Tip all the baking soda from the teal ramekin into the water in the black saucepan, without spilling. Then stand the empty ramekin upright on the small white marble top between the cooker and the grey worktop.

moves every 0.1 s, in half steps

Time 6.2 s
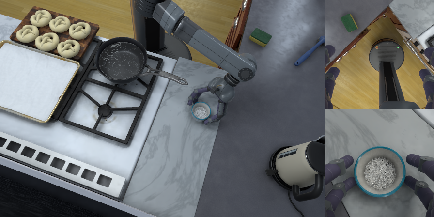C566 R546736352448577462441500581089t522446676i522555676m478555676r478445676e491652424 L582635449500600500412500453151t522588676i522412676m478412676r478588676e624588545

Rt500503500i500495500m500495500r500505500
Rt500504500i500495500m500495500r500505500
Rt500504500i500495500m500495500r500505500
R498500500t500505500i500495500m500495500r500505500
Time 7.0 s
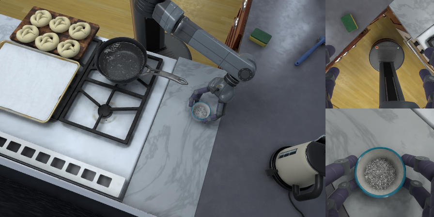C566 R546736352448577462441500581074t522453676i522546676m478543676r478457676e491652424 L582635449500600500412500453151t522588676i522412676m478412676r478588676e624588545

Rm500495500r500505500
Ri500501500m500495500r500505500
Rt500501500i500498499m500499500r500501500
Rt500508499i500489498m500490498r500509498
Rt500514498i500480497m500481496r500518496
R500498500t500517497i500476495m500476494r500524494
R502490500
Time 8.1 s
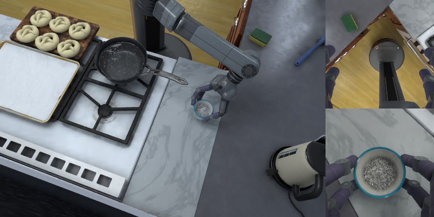C566 R547729352449577462441500581070t522455675i522544675m478540675r478461675e491648424 L582635448500600500412500453151t522588676i522412676m478412676r478588676e624588545

R526414500
R526404504500502500500
R522400508
R509398515500502502500
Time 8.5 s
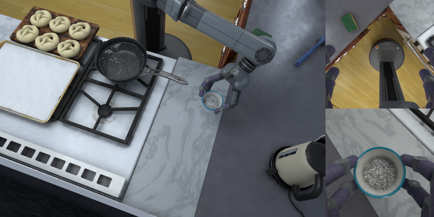C566 R553708352448577462441500581070t522455675i522544675m478540675r478461675e494639425 L582635448500600500412500453151t522588676i522412676m478412676r478588676e624588545

R494400524500504502500
R472408534
R451422543500502500500
R432440549e411442476
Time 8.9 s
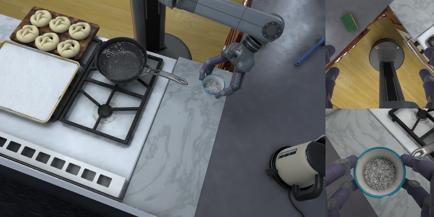C566 R548688359448576462442501582070t522455675i522544675m478540675r478461675e483628421 L582635449500600500412500453151t522588676i522412676m478412676r478588676e624588545

R420458555e411430486
R414474556502504502500e414430496
R412486556e414434504
R410496556504504498500e408452504
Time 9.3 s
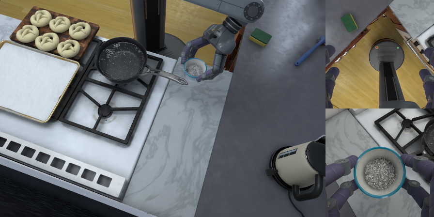C566 R530682371448576462443501582070t522455675i522544675m478540675r478461675e462612420 L582635449500600500412500453151t522588676i522412676m478412676r478588676e624588545

R406502554506504496500e398486499 L500500500
R404508551509504491500e384512498
R406510550513502485500e375520505
R406512548517502479500e369522517
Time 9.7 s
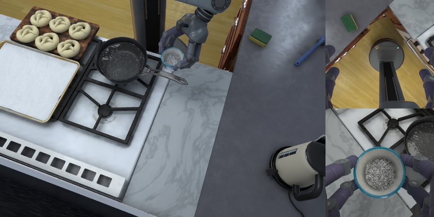C566 R509683383453582467443501582070t522455675i522544675m478540675r478461675e436612420 L582635448500600500412500453151t522588676i522412676m478412676r478588676e624588545

R410514548518502477500
R412518548518502477500
R415520546517502479500
R415520542515502481500
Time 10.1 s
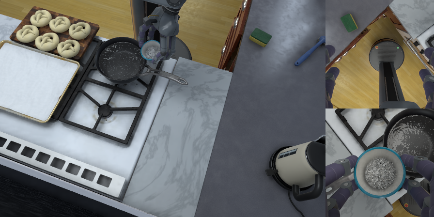C566 R490687394469592478444501583070t522455675i522544675m478540675r478461675e407620428 L582635449500600500412500453151t522588676i522412676m478412676r478588676e624588545

R417522542513502483500
R417524542513502485500
R419524542511500489500
R429522539507500492500
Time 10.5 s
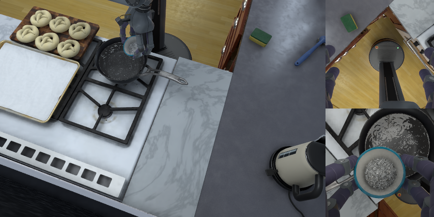C566 R472693403480597486444501583070t522455675i522544675m478540675r478461675e384634445 L582635448500600500412500453151t522588676i522412676m478412676r478588676e624588545

R444518532
R458514523504502500500
R473508514
R487504507
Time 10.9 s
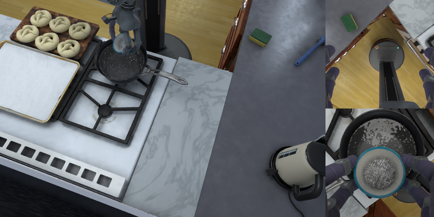C566 R462696409482598488445500583070t522455675i522544675m478540675r478461675e376641456 L582635449500600500412500453151t522588676i522412676m478412676r478588676e624588545

R496502502500500500500
hold
hold
hold
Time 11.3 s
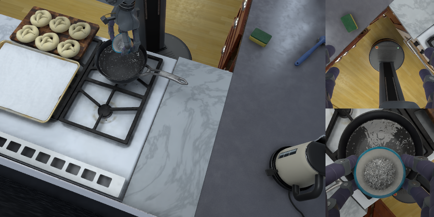C566 R461696409482598488445500583070t522455675i522544675m478540675r478461675e375642457 L582635448500600500412500453151t522588676i522412676m478412676r478588676e624588545

hold
hold
R500498500502500496500
R498498500507500492500
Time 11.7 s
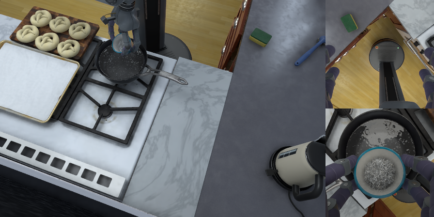C566 R462696409483598489445500583070t522455675i522544675m478540675r478461675e375642457 L582635448500600500412500453151t522588676i522412676m478412676r478588676e624588545

R496500500511500485500
R496502498514502477500
R496502498516502473500e484528535
R494502498518502471500
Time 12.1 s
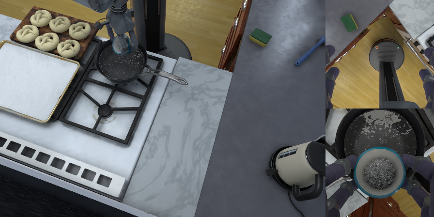C566 R461697409499600499446500584070t522455675i522544675m478540675r478461675e372646463 L582635448500600500412500453151t522588676i522412676m478412676r478588676e624589545

R494502496520502469500
R496504496520500469500
R496504498518500469500e490524531
R494504498518502469500
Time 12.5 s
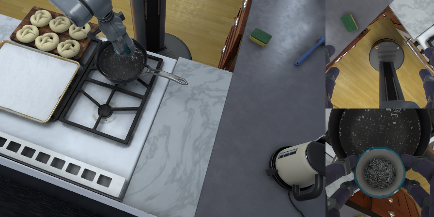C566 R461698409522597514446500584070t522455675i522544675m478540675r478461675e369651470 L582635448500600500412500453151t522588676i522412676m478412676r478588676e624588545

R494502498518502469500
R494504498520502471500
R496502496518502471500e497518516
R496502498518502469500
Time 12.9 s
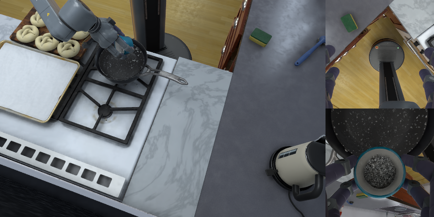C566 R461698409543586527447500585070t522455675i522544675m478540675r478461675e368654474 L582635448500600500412500453151t522588676i522412676m478412676r478588676e624588545

R496500498518502471500
R496502500518500473500
R496502500516500473500
R498502498514502475500e498492504
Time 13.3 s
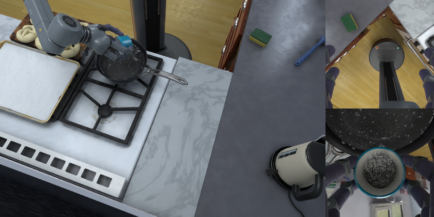C566 R461698408561570537448500585070t522455675i522544675m478540675r478461675e368656476 L582635448500600500412500453151t522588676i522412676m478412676r478588676e624588545

R498502498513502479500
R498502500513500481500
R500500502512500479500e498486498
R498502500512500479500
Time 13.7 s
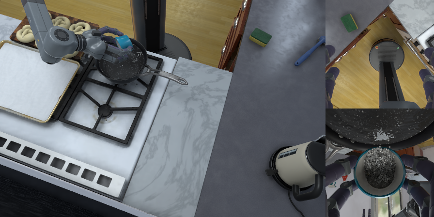C566 R461698408571555543448500586070t522455675i522544675m478540675r478461675e368653476 L582635448500600500412500453151t522588676i522412676m478412676r478588676e624588545

R498502500511500481500e501482490
R498500500511500481500
R500502500513500481500e503482486
R500500500513502479500
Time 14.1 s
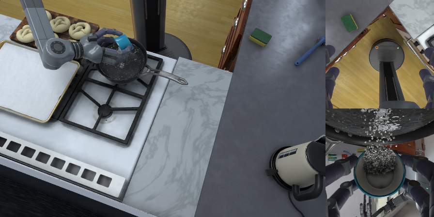C566 R460698408578540548448500585070t522455675i522544675m478540675r478461675e368650473 L582635448500600500412500453151t522588676i522412676m478412676r478588676e624588545

R500498500512500479500e503482486
R498494500511500481500
R500492502513500481500
R500486500511500481500e505492486
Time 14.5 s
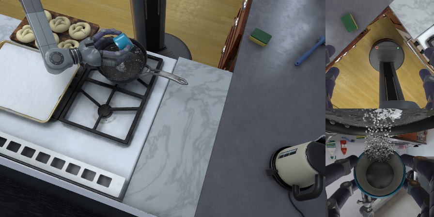C566 R461697408583522551448500586070t522455675i522544675m478540675r478461675e369647469 L582635448500600500412500453151t522588676i522412676m478412676r478588676e623589545

R500484500509500483500e505490486
R502486502509500485500
R502490502507500488500
R500492502505500492500
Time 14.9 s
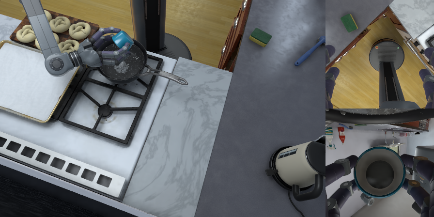C566 R461693408585509552448500586070t522455675i522544675m478540675r478461675e370646467 L582635448500600500412500453151t522588676i522412676m478412676r478588676e624588545

hold
hold
R500500500
hold
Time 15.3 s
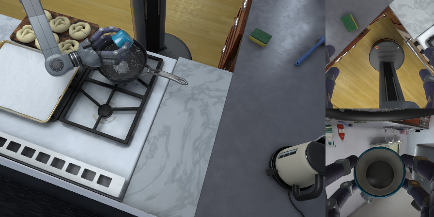C566 R460693408585507552448500586070t522455675i522544675m478540675r478461675e370646467 L582635448500600500412500453151t522588676i522412676m478412676r478588676e624588545

hold
hold
hold
hold
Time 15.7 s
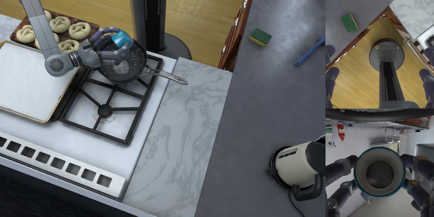C566 R460693408585507552448500586070t522455675i522544675m478540675r478461675e370646467 L582635448500600500412500453151t522588676i522412676m478412676r478588676e624588545

hold
hold
hold
hold
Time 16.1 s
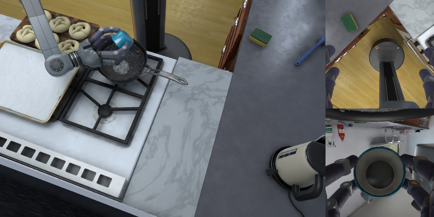C566 R461693408585507552448500586070t522455675i522544675m478540675r478461675e370646467 L582635448500600500412500453151t522588676i522412676m478412676r478588676e624588545

hold
hold
hold
hold
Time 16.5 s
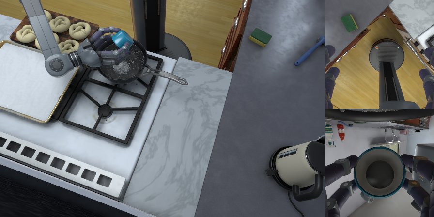C566 R461693408585507552448500586070t522455675i522544675m478540675r478461675e370646467 L582635448500600500412500453151t522588676i522412676m478412676r478588676e624588545

hold
Ri501478497r501523495
hold
hold
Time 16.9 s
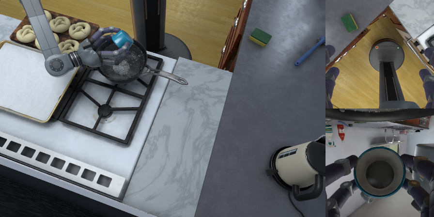C566 R461693408585507552448500586070t522455675i522544676m478540675r478461675e370646467 L582635448500600500412500453151t522588676i522412676m478412676r478588676e624588545

hold
Ri501477496m501477494r501523495
hold
hold
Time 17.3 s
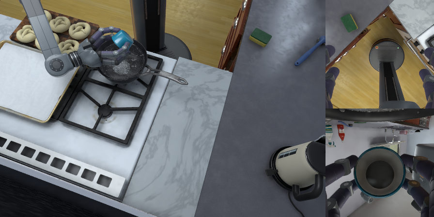C566 R461693408585507552448500586070t522455675i522544676m478540675r478461675e370646467 L582635448500600500412500453151t522588676i522412676m478412676r478588676e624588545

hold
hold
hold
hold
